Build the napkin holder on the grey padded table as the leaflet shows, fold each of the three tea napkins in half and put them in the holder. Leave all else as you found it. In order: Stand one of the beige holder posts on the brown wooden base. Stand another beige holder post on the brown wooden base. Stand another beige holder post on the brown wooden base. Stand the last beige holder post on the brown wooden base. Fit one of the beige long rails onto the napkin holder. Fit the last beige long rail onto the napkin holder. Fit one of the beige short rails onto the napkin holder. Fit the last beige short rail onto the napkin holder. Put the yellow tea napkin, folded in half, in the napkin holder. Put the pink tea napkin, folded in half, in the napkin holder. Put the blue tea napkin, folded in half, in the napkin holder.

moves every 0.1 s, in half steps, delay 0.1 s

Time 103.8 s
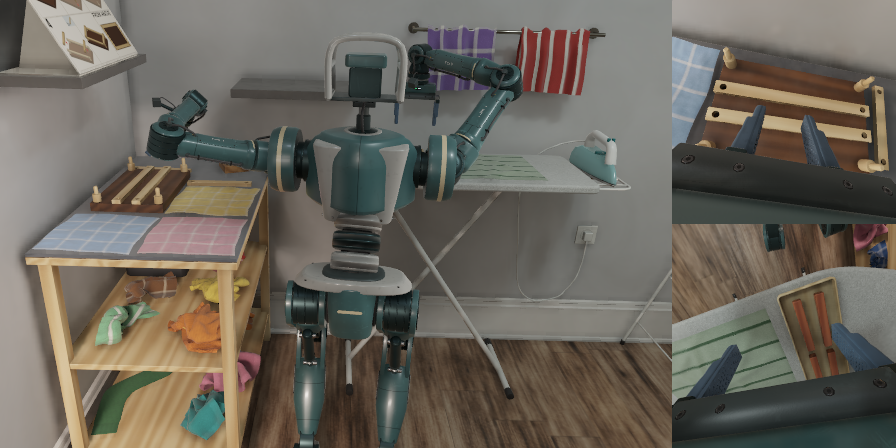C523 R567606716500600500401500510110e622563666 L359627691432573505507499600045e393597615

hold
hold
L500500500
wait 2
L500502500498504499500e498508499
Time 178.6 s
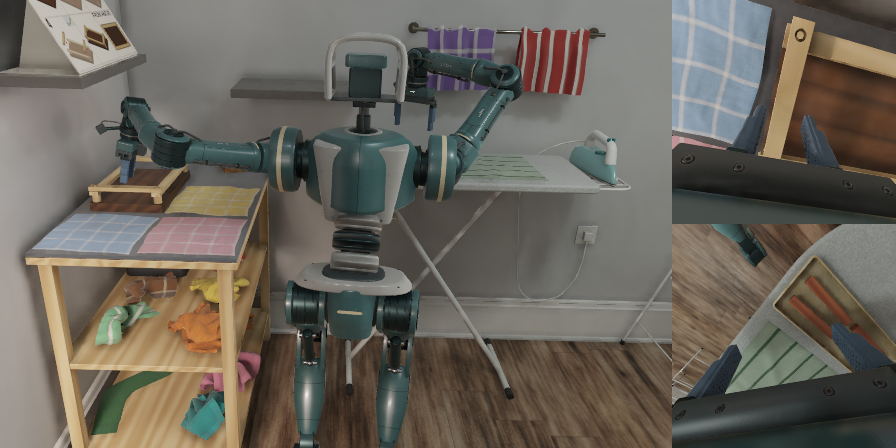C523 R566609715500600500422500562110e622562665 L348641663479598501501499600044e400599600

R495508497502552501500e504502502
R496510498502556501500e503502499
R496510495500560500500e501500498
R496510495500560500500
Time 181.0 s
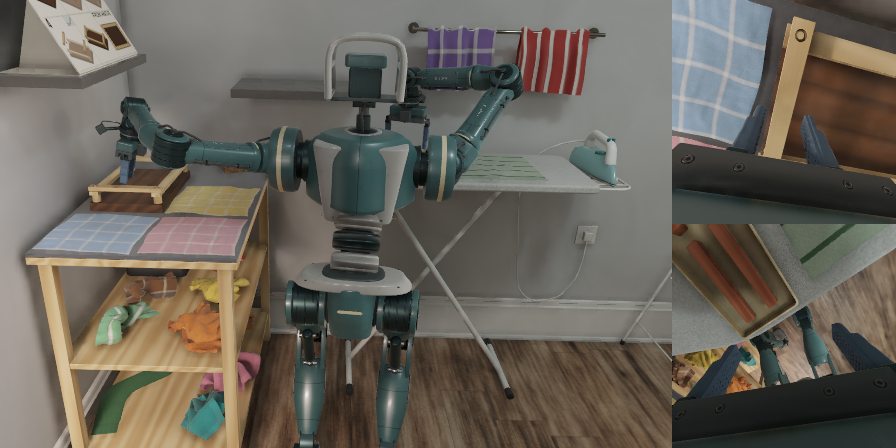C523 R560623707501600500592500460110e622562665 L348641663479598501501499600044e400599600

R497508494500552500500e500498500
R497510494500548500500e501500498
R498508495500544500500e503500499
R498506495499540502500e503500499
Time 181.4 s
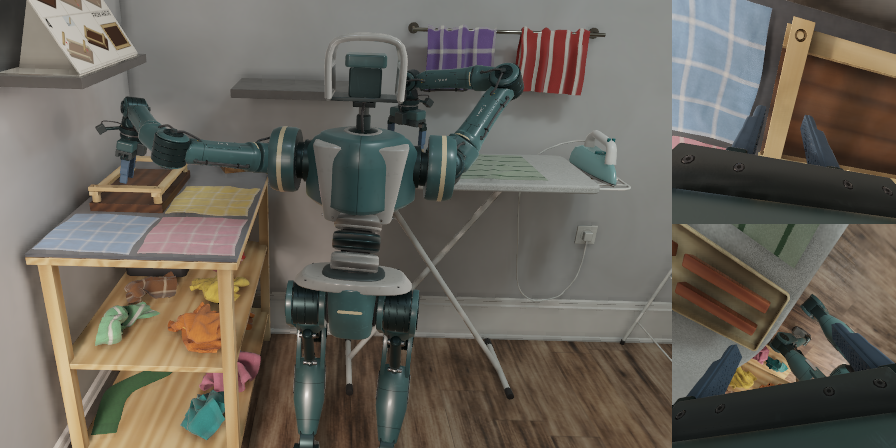C523 R559625706501600500569500427110e622562664 L348641663479598501501499600044e400599600

R498506495499538502500
R497506496500536500500e501500498
R497506496500532500500
R499506497500528500500
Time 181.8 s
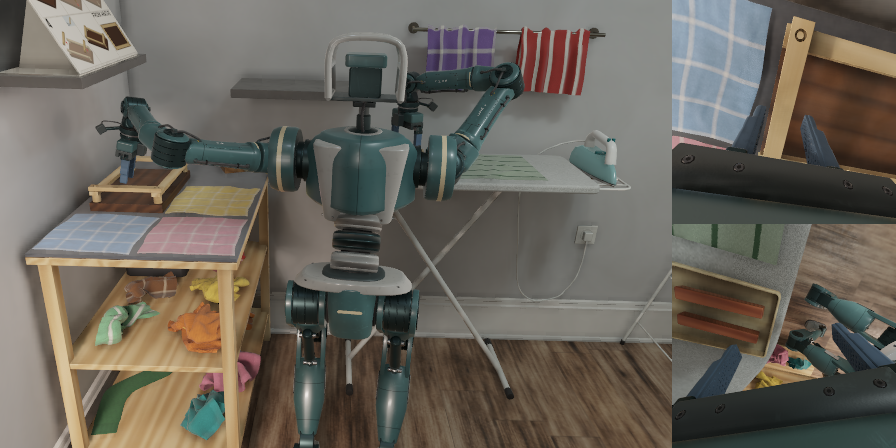C523 R559626705500600500545500411110e622561664 L348641663479598501501499600044e400599600

R499504497500522500500e502500501
R499502497500518500500
R499502497500514500500
R499502497500510500500
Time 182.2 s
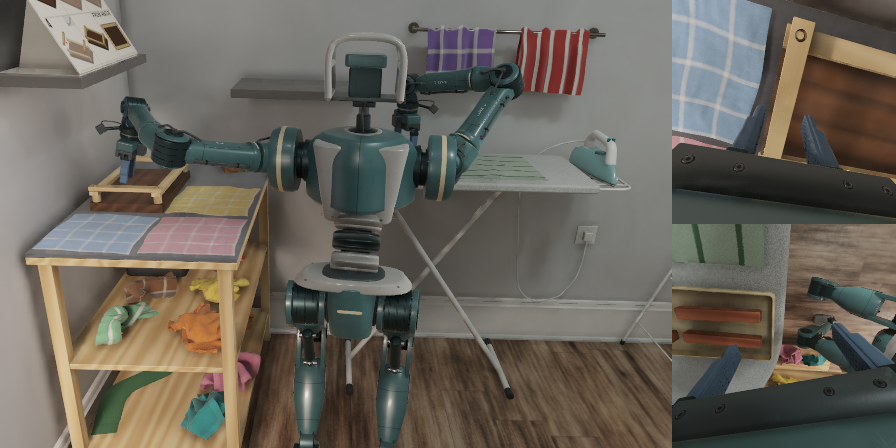C523 R559627704500600500528500404110e622561664 L348641663479598501501499600044e400598600

R498502499500506500500
R500500500
hold
hold
hold
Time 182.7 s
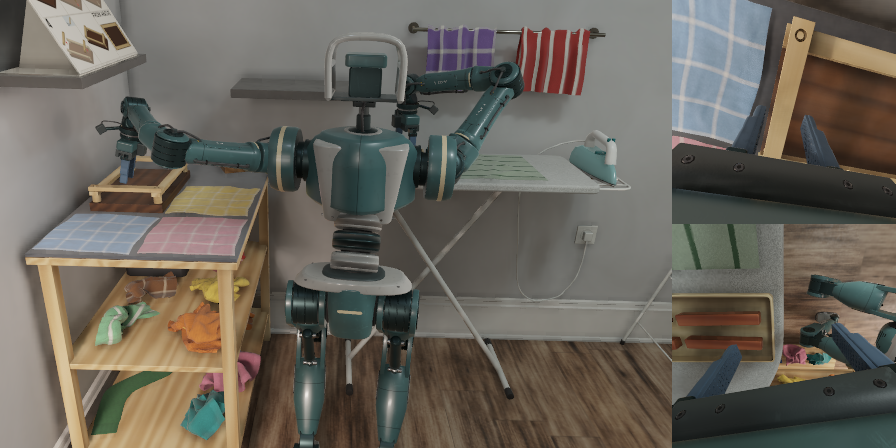C523 R559627704500600500523500403110e622561664 L348641663479598501501499600044e400598600

B500500502
B500500508
B500500515
B501500523
B501500531
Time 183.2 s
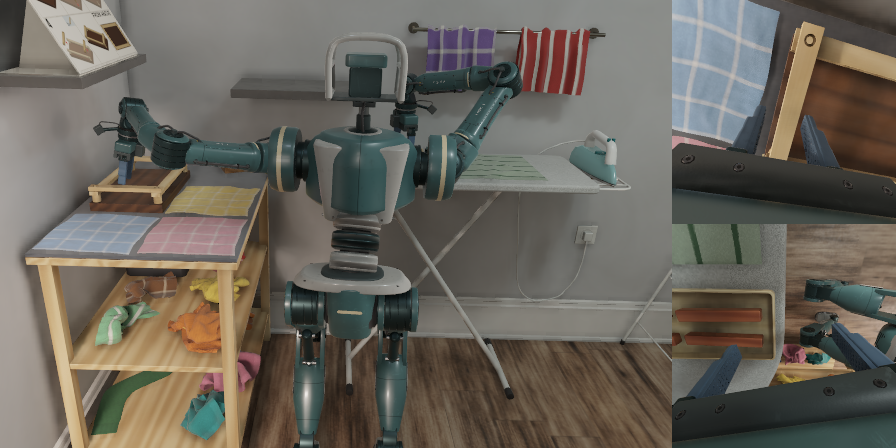C523 R557627705500600500525500403110e621561666 L347641659479598500498499600044e401598597

B501500538
B501500545
B501500551
B501500557
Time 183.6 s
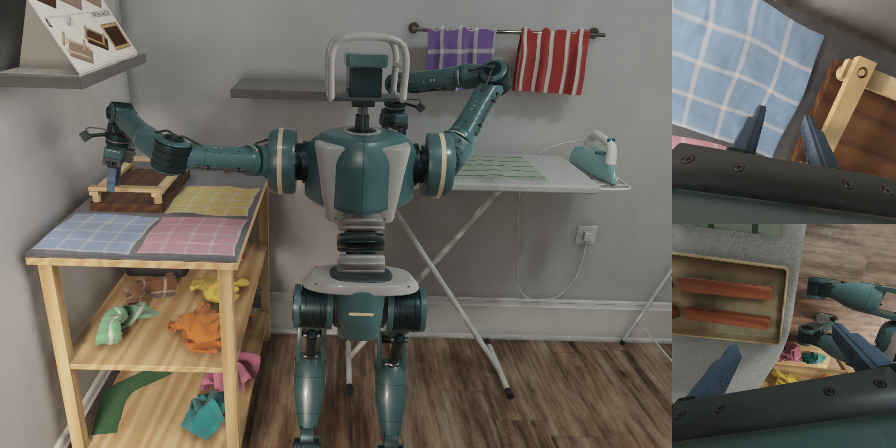C523 R548627709500600500536500407110e615561677 L344641640479598498487499599044e405598584

B501500562
B502500568
B502500571
B502501575
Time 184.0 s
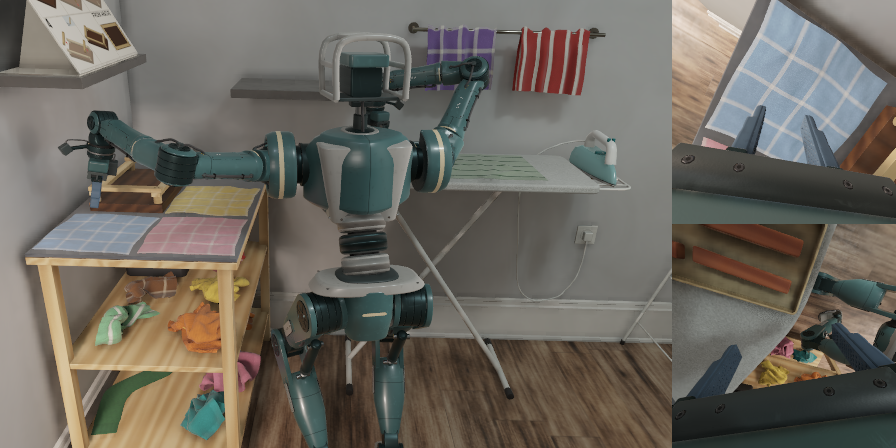C523 R531627713500600500553500415110e603561695 L344641607480598494469499595044e414598564

B501501578
B501500581
B502500582
B502500584
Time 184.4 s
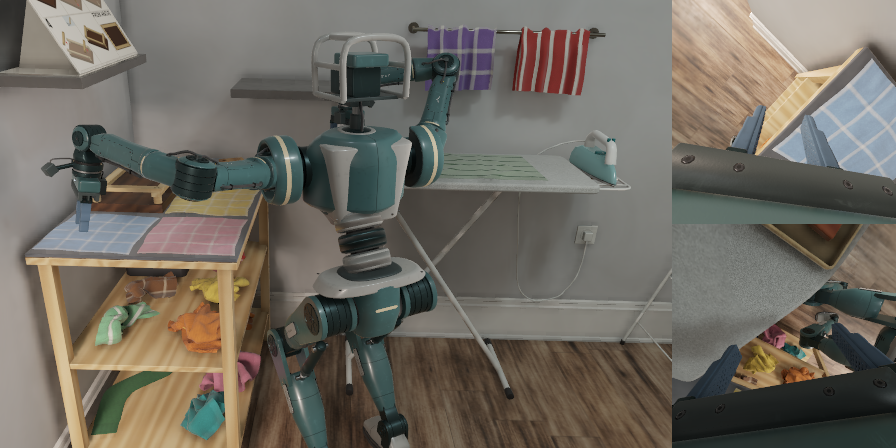C523 R509627713500600500571500430110e584561713 L352641567482598490448499585044e430598542

B502500584
B502500583
B502500582
B502501580
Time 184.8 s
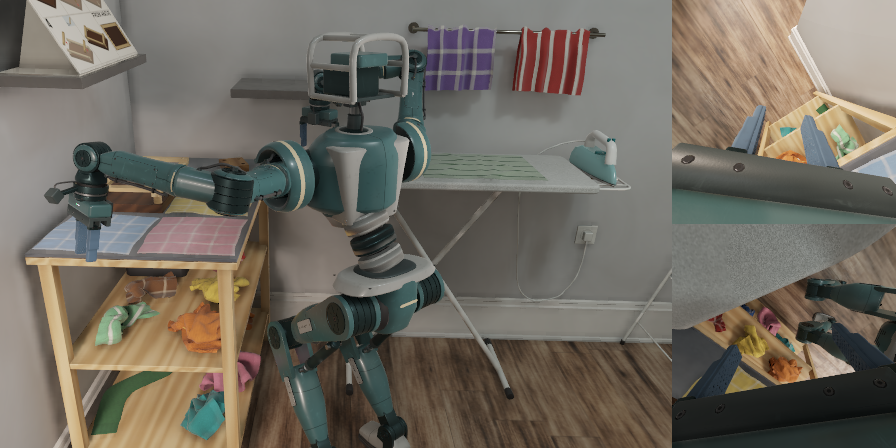C523 R487627709500600500586500450110e559561727 L371641528485598486428499569044e453598523

B501501576
B501500573
B501500569
B502500565
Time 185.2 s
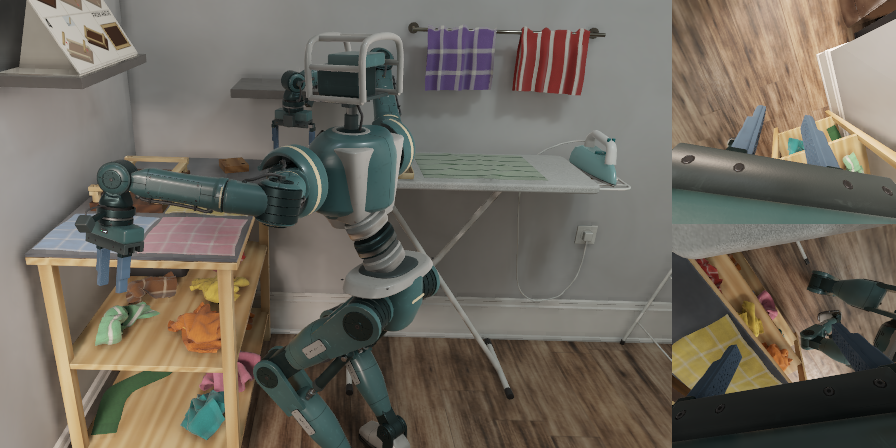C523 R468627699500600500596500471110e534561734 L398641496489598483414499551044e478598510

B502500559
B501500554
B501500548
R500500500 B501500541
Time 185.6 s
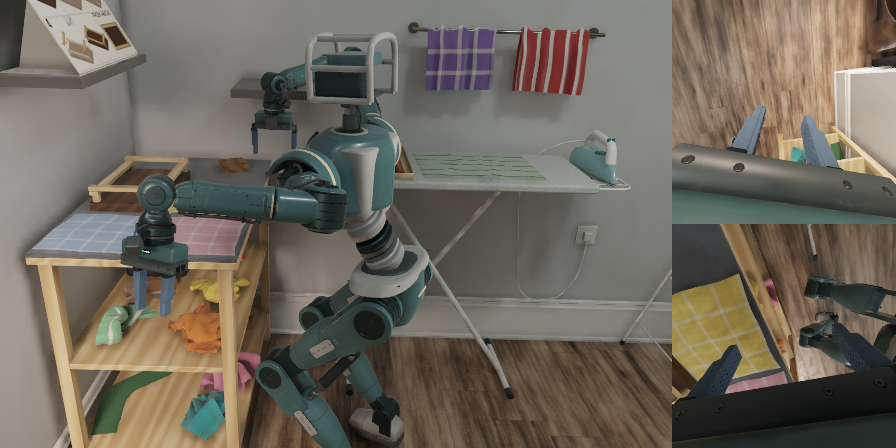C523 R454627689500600500599500489110e513561735 L423641477492598481406499534044e499598505

B501500534
B500500527
B500500520
B500500512
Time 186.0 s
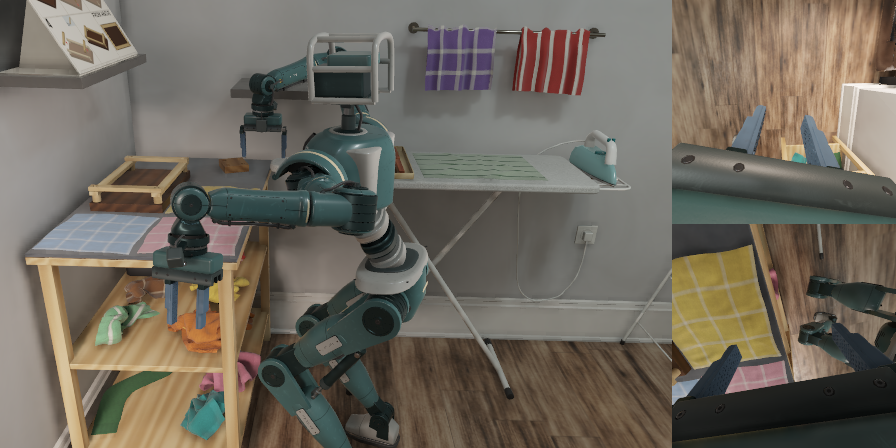C523 R448627682500600500600500500110e501561734 L439641467494598480403499524044e512598504

hold
hold
hold
R500494500 L500494500
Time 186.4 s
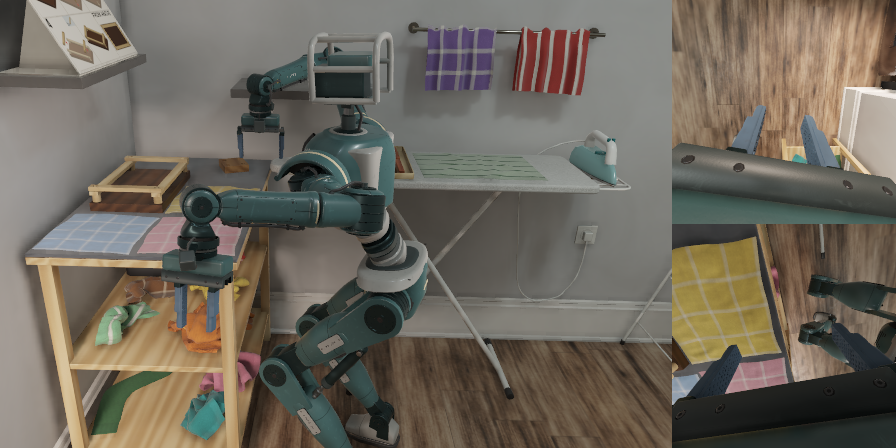C523 R446627680500600500600500502110e499561734 L442641466495598480402499522044e515598504

R500480500e500482500 L500480500e500482500
R500464500e500464500 L500464500e500464500
R500454500e500456500 L500454500e500456500
R500456500e500458500 L500456500e500458500
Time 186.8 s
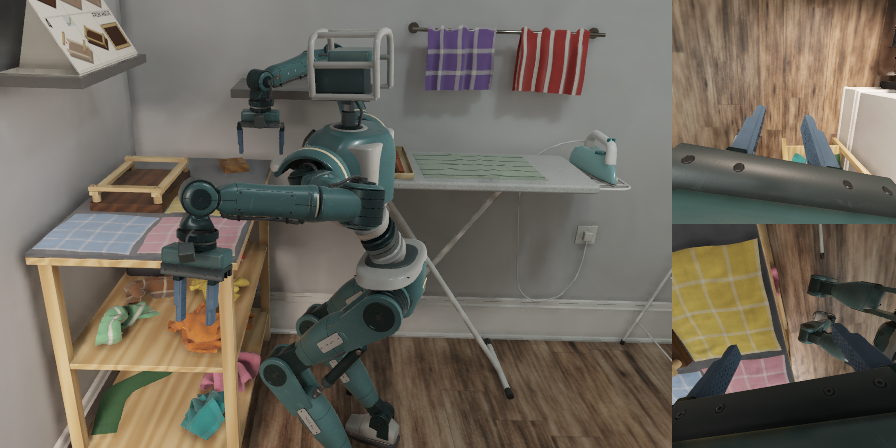C523 R446622680500600500600500502110e499557734 L442636466495598480402499522044e515594504

R500462500e498458499 L500462500e500460500
R500476500e498468499 L500476500e502468501
hold
hold
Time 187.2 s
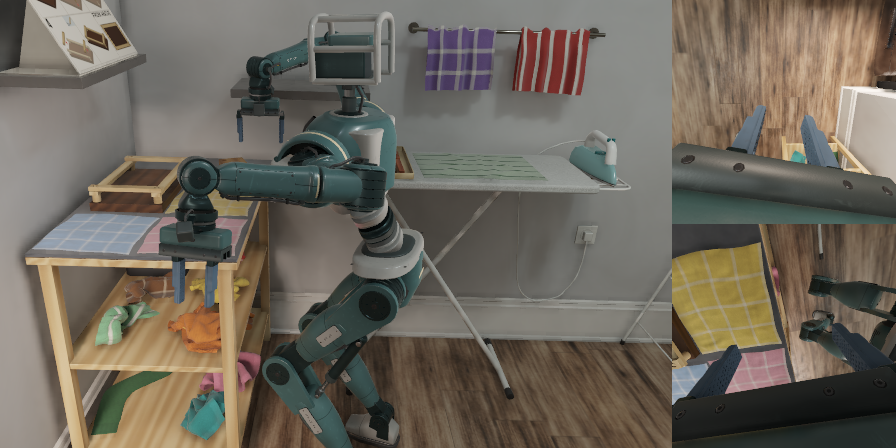C523 R446615680500600500600500502110e499548734 L442628466495598480402499522044e515586504

hold
hold
hold
L496500503502502501500
L485504510504506502500
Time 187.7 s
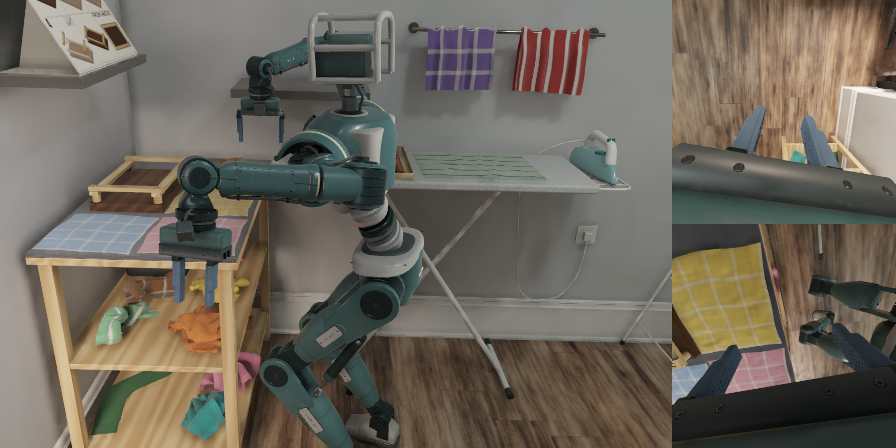C523 R446615680500600500600500502110e499548734 L442628466495598480402499522044e515586504

L470510522506512506500
L452516537510520510500
L439520553515528515500e486510492
L425522570518534517500e480508491
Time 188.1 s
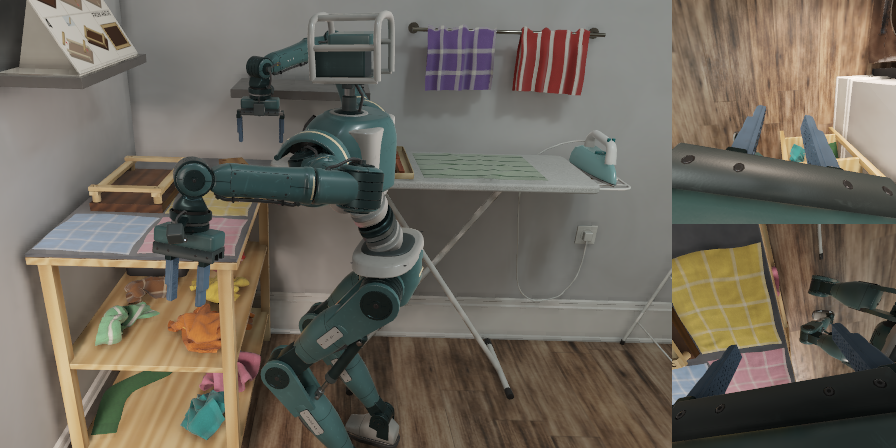C523 R446615680500600500600500502110e499548734 L436630471489598485405494530044e513588503

L414522590521540521500e472512489
L405518610525546525500e464518487
L403512627530548528500e464520487
L403502647533550532500e455522487
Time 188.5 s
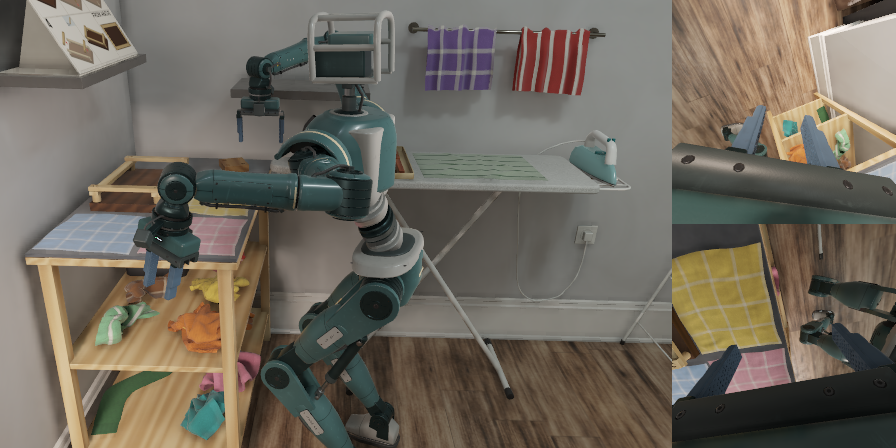C523 R446615680500600500600500502110e499548734 L419635490473596506420474554044e507590501

L406490670537554536500e454520488
L415476684541554538500e451522489
L427460695544552540500e441526491
L443446704548550542500e435524494
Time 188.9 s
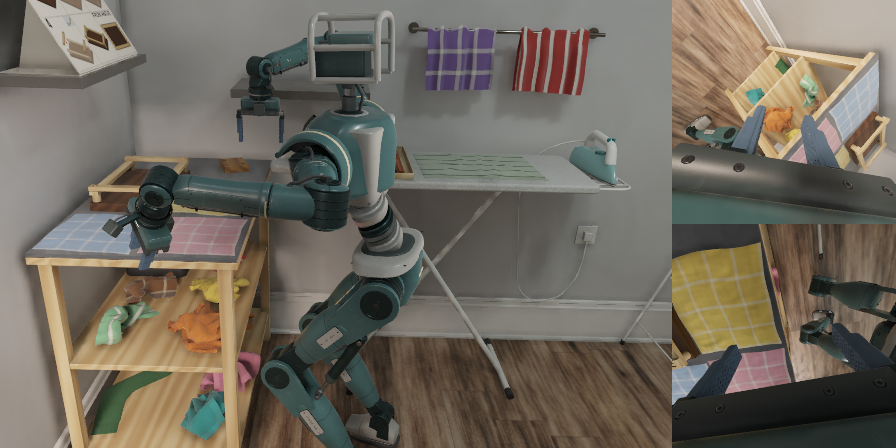C523 R446615680500600500600500502110e499548734 L399633526460581544455441567044e496595498

L461430704552546542500e433522497
L477416700554540539500e431520501
L492408692557534534500e426516505
L504406676556526526500
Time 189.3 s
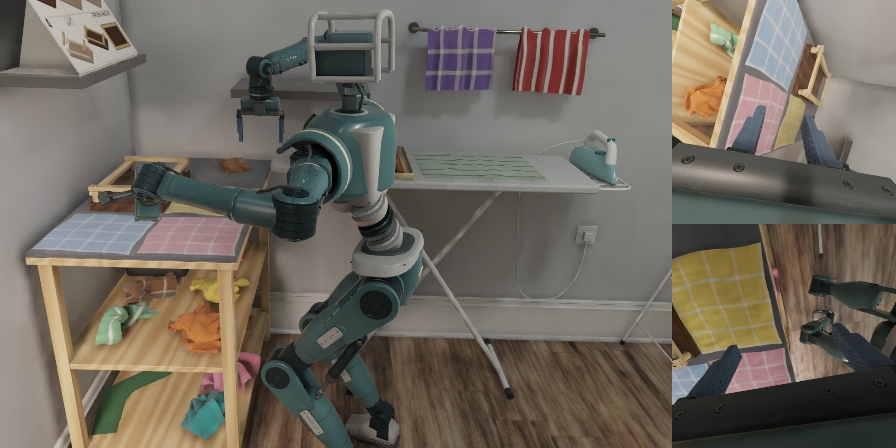C523 R446615680500600500600500502110e499548734 L391618569463545581497412548044e482599498

L512404660553518520500
L517410639550510509500
L516424621544504499500
L511440609536498488500
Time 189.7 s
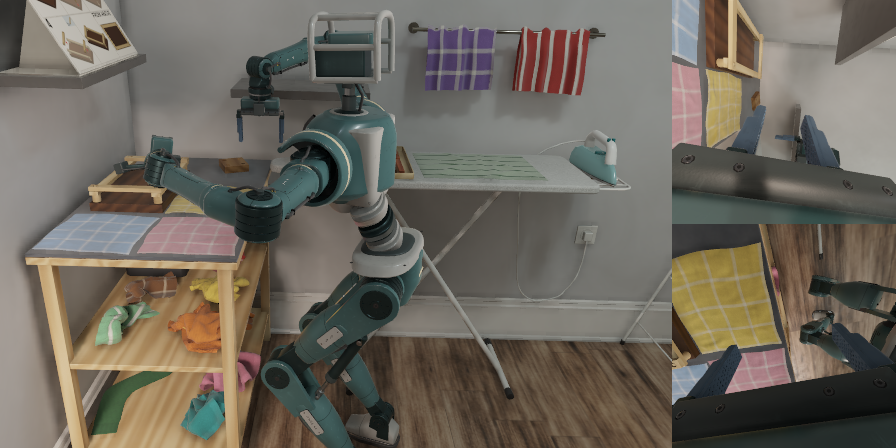C523 R446615680500600500600500502110e499548734 L394599604473505596514401510044e465602501

L506460597527492476500
Re502500501 L500482582518488467500e437490532
L497504571509486459500
L494526561497484451500
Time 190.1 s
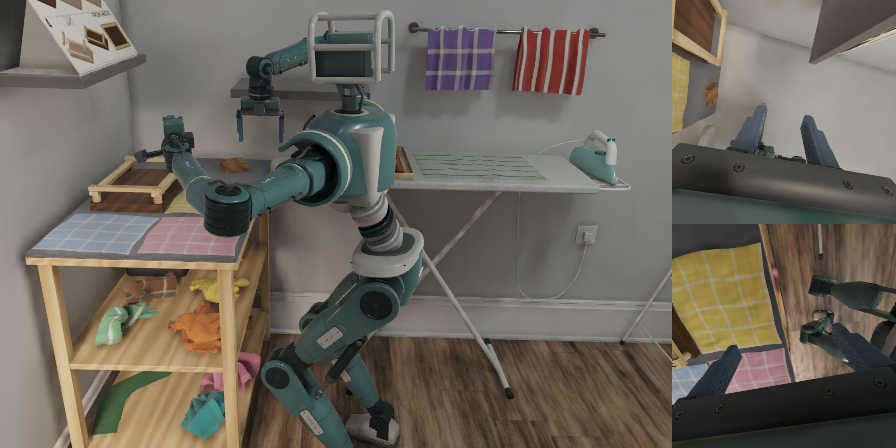C523 R446615680500600500600500502110e499548734 L396590625467491594498401489044e450601507

L494546549489482446500e453478531
L498562538481482444500
L506578526475482441500
L514582512471480441500
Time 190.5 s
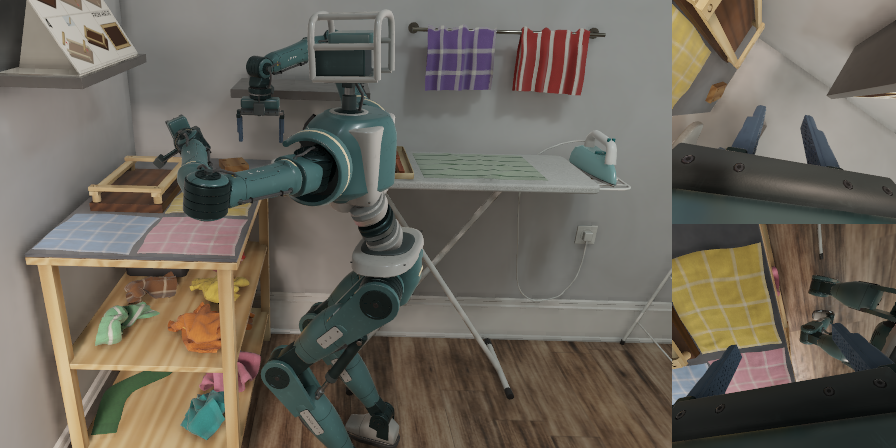C523 R446614680500600500600500502110e499548734 L395599636456513589461408495044e439596515

L523584499466480442500
L533584486462480445500
L540578474458478447500e480464528
L545570463459480450500e487458527
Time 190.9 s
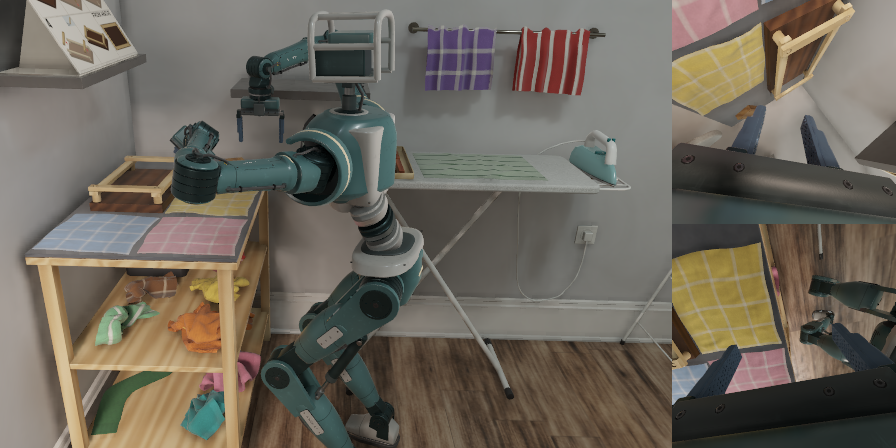C523 R446615680500600500600500502110e499548734 L400617637458553574427432507044e433590521

L549560456459480455500e489462524
L555550450459482459500e490466526
L556538448458484463500e491470520
L551526448461486467500e494470519
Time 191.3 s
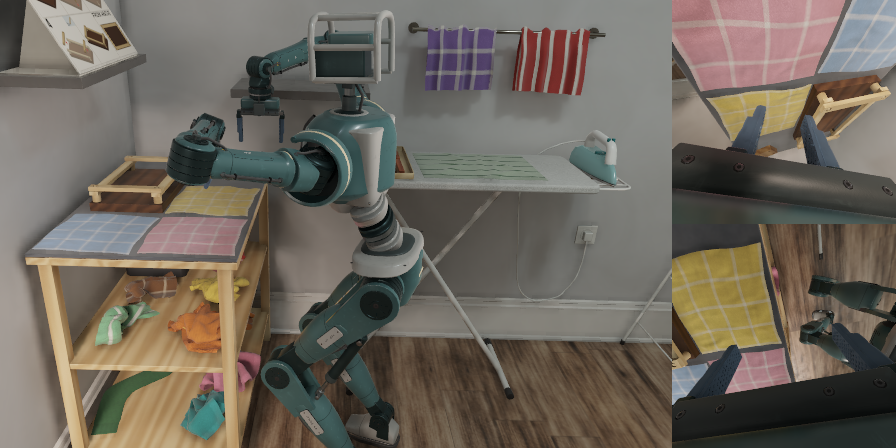C523 R446615680500600500600500502110e499548734 L409629629470581550409460510044e431582526

L549520449464488471500e497472519
L546512454468490475500e499474515
L541506459472490480500
L536500463476492482500
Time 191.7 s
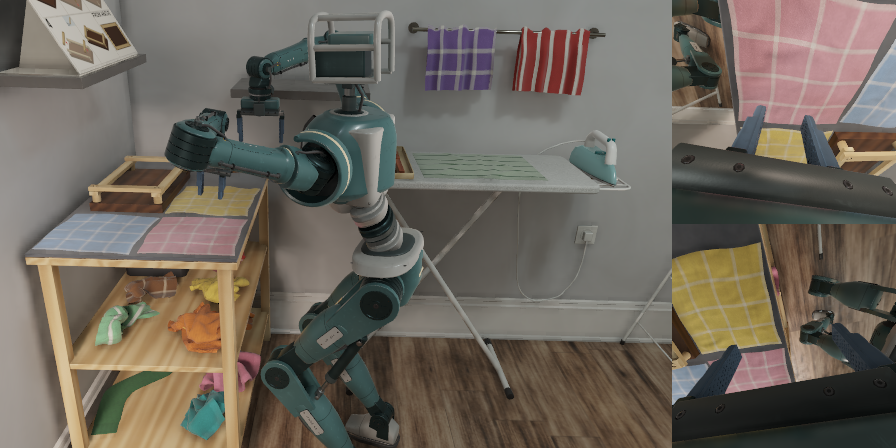C523 R446615680500600500600500502110e499548734 L421635616488597519401487508044e430576530

L529500468478494486500
L522498476483496489500
L516498484489498491500e502488505
L508498490
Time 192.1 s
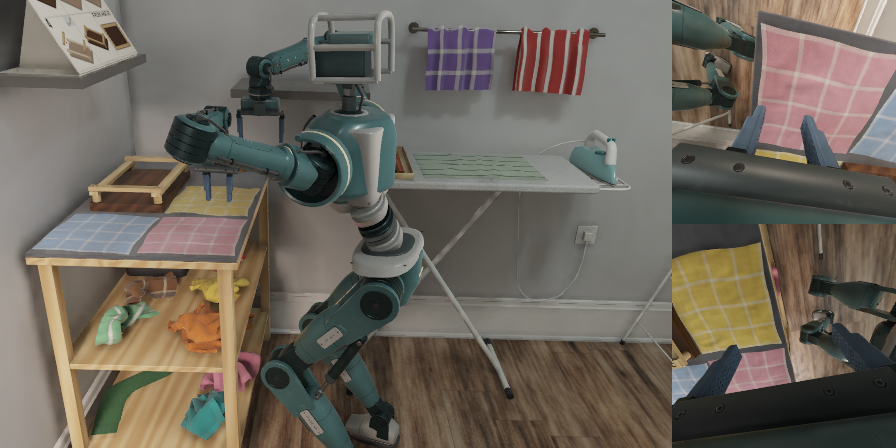C523 R446615680500600500600500502110e499548734 L428635609498600503400498504044e430574532

hold
L500500500
hold
hold
R495504504500500500460 L498502508500500500507
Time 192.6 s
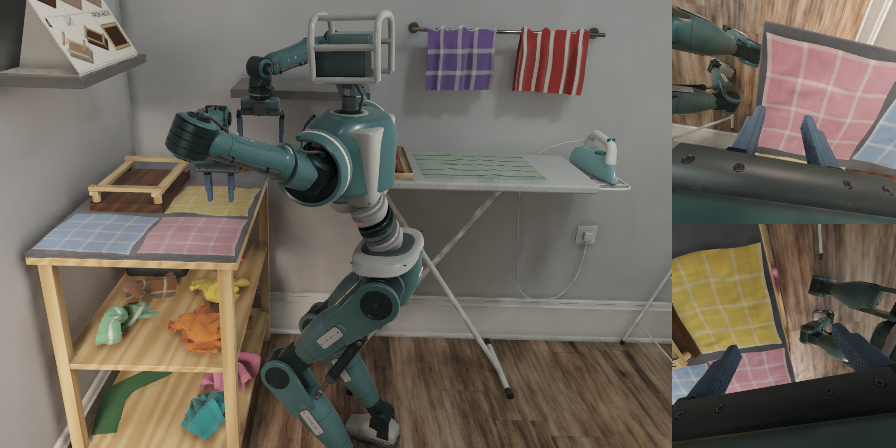C523 R446615680500600500600500502110e499548734 L429635608500600500400500504044e431573532

R489508508500500500460 L493504517
R478516515500502500460 L487508532
R468524521500502500460 L480510544
R460530528500502500463 L476514555
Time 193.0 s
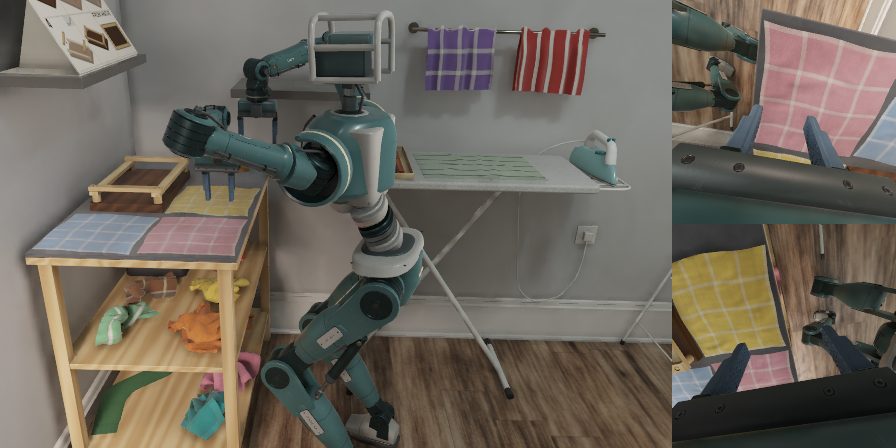C523 R443617683500600500600500501083e497549734 L427636612500600500400500504051e428572536

R456534530500502500500 L472514562
R453534531500502500500 L473514565499500502500
R452534533500504500500 L472516567e476494573
R455534532 L473516565e480496569
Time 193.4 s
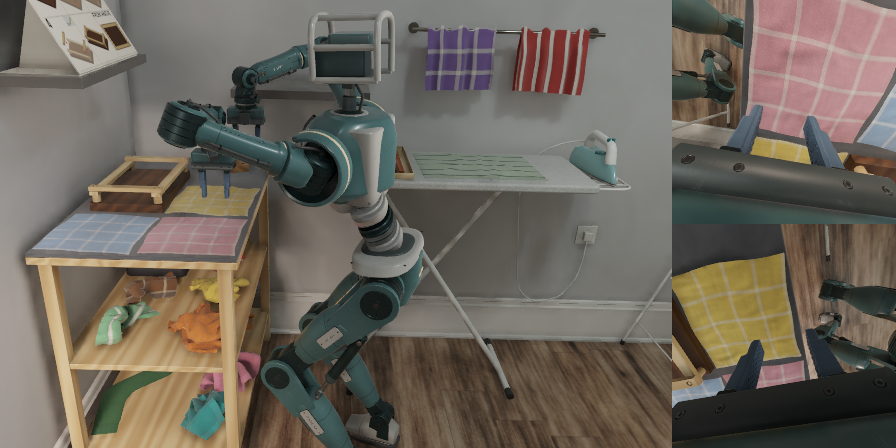C523 R433624690501600500600499500051e492554735 L421639626500600500400500504051e422571550

R453534531 L472516564
R453534531501502503500 L472516564
R456536530499504502500 L472516564500500500500
R460536528 L476518560
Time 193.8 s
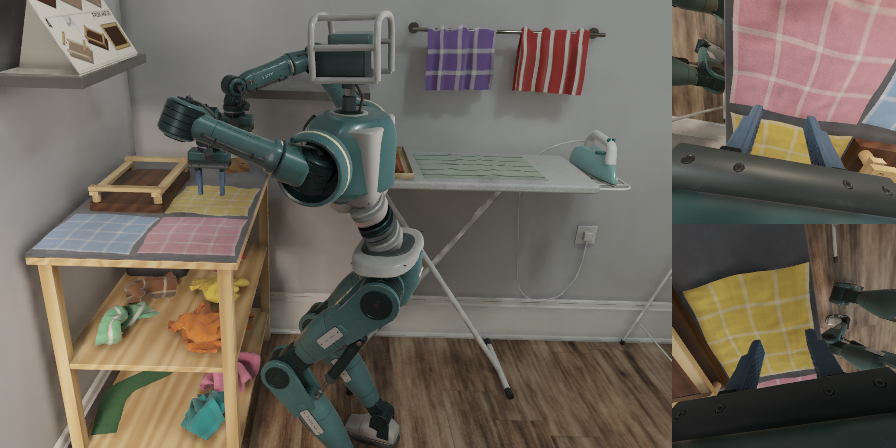C523 R423632697500600500600500498051e486558736 L415642641500600500400500504051e418572565

R461538524500502500500 L478520556
R468540521e474536506 L480522548
R472542519e477538508 L483526543
R477546517e479532505 L487528541
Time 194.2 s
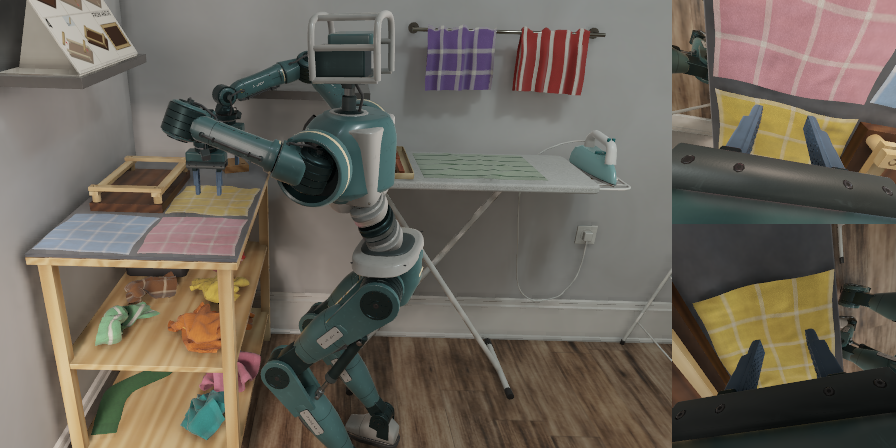C523 R416641702501600500600499497051e480565736 L411647652500600499400500504051e415575578

R480546512 L489530537
R481546510 L490530535
R483546511 L489530533e500516537
R483542511 L491528529
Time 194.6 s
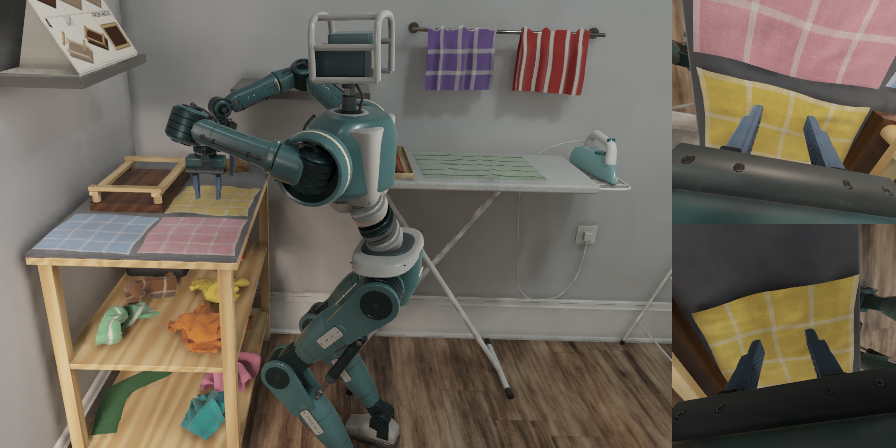C523 R411651705500600500600500497051e476571737 L409654661500600499400500504051e415580587

R485536510 L492524527
R490526506 L494516519
R494516503e496516503 L496508511
Re498512504 L500504504
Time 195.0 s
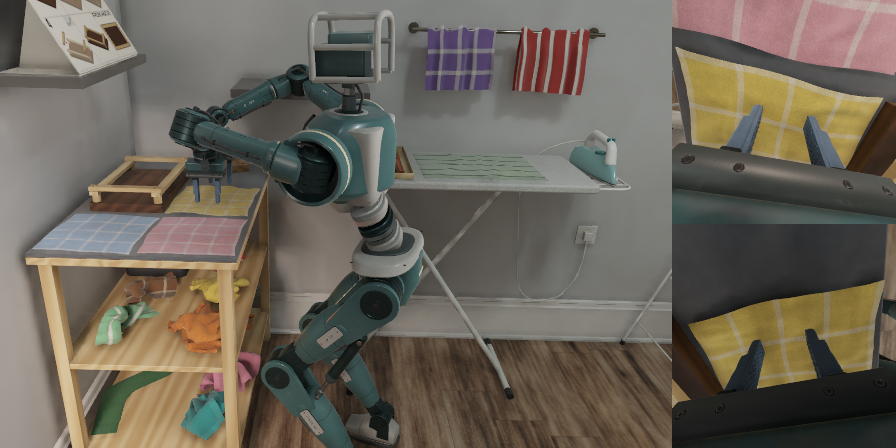C523 R409658707500600500600500497051e473576736 L407658666500600499400500504051e415583593

hold
L500500500
hold
hold
Re498480487
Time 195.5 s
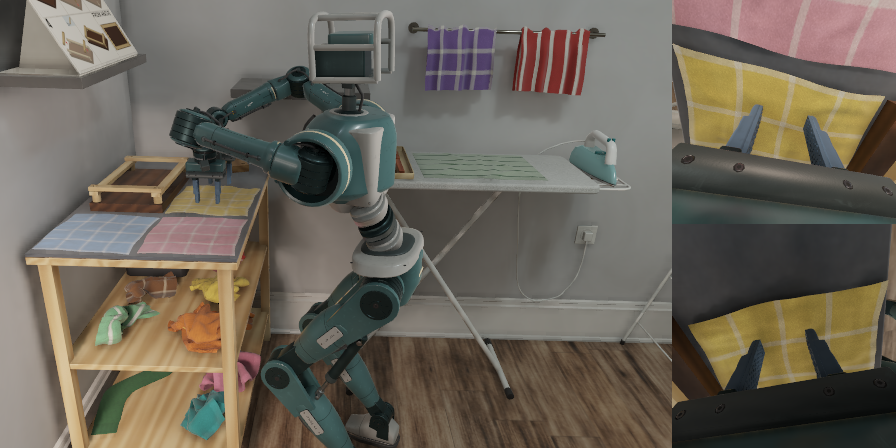C523 R409658707500600500600500497051e473577737 L407658666500600500400500504051e415584594

Re496464475
Re494460469
R498500499e493460467
Re492462464
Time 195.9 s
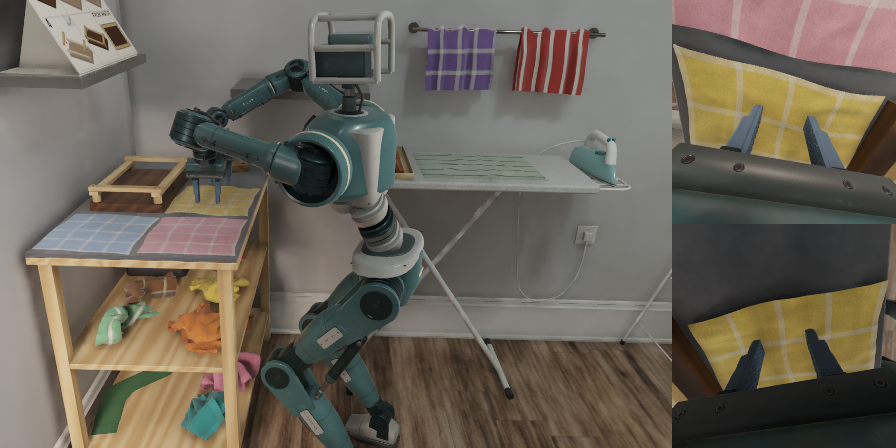C523 R409658707500600500600500497051e472571733 L407658666500600500400500504051e415584594

Re496470470
hold
hold
hold
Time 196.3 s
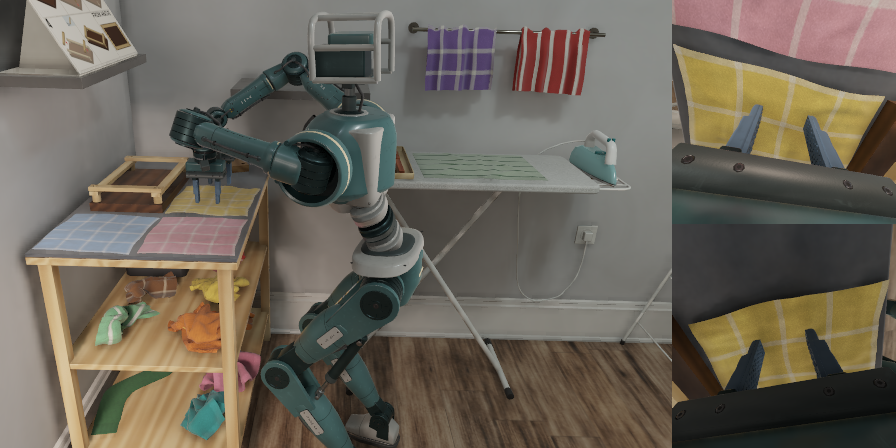C523 R409658707500600500600500497051e471565727 L407658666500600500400500504051e415584594

R500504500 L500504500
R503510499 L500512500
R503518499 L500518500
R502520501 L501518498
R500520500 L500516500
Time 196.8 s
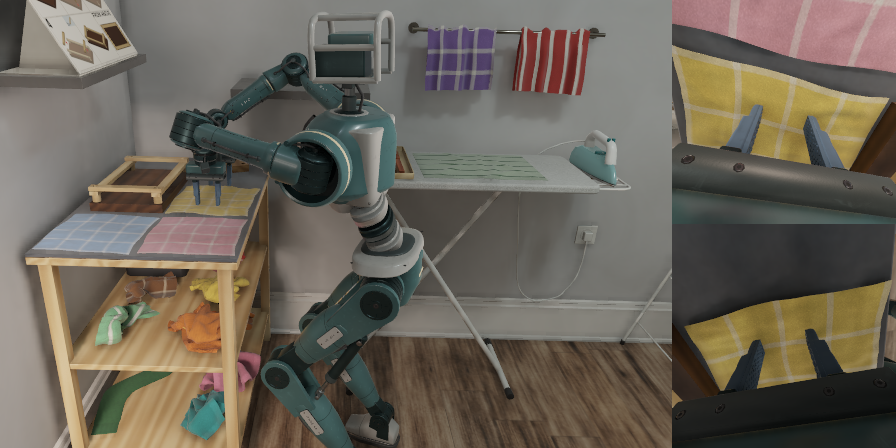C523 R409660707500600500600500497051e470566727 L407661666500600500400500504051e415585594

R500520500 L500516500
R499518502 L500514500
R499514502 L500512500
R500510500 L500510500
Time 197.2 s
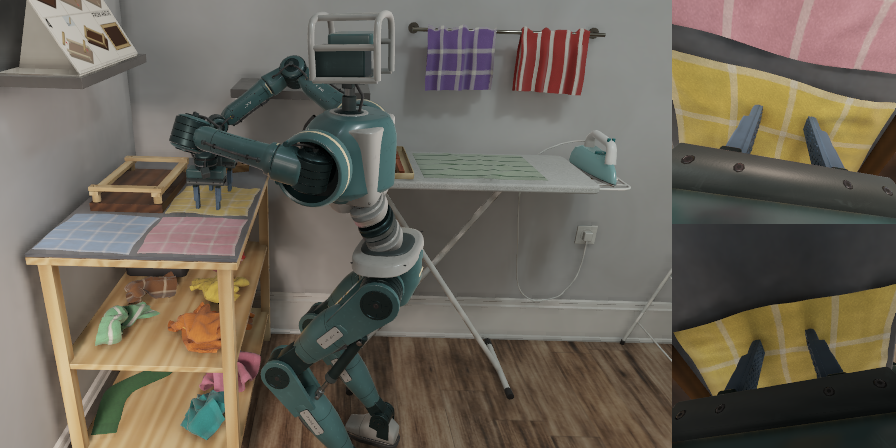C523 R409665707500600500600500497051e469568727 L407664666500600500400500504051e415587594

R500508500
R500508500 L500508500
R500510500
R500508500 L500506500
hold
hold
R500506500
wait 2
R500506500500500500494 L500506500500500500494
